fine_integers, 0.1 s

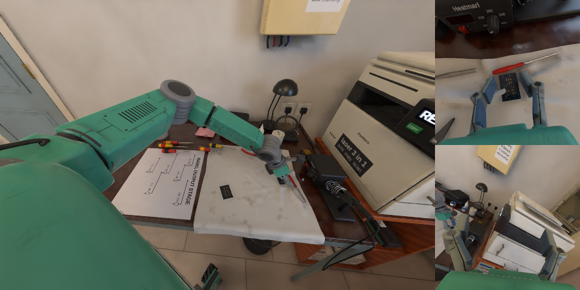R 459 -329 437, 84 54 -7, 53 -79 31, 116. L 595 33 19, 35 -44 -83, -78 -62 -1, 46. Base. Head 36 40. Camera 111 47 531, 62 45 -64, 59 -81 0
45897,-32899,43705,-19714,-9352,-20171,11600,59472,3345,1853,25067,-12127,7745,4574,0,0,0,6288,6986

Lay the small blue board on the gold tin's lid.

45906,-32879,43707,-19714,-9354,-20171,11600,59512,3251,1695,25065,-12108,7772,4570,9,15,0,6267,6989
